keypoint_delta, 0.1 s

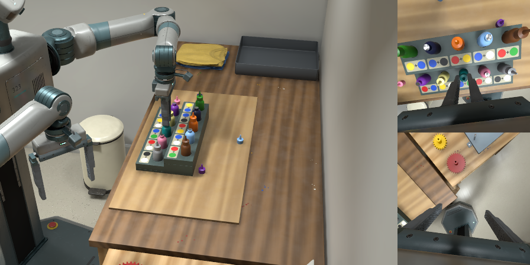R -350 963 1126, 0 100 0, -83 0 -56, 128. L -112 1103 1650, 0 100 0, -16 0 -99, 22. Base. Camera 1211, 0 57 82, 100 0 0

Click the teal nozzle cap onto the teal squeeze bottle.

R499499500500501500500501500 L499497500500500499500500499 B500500500
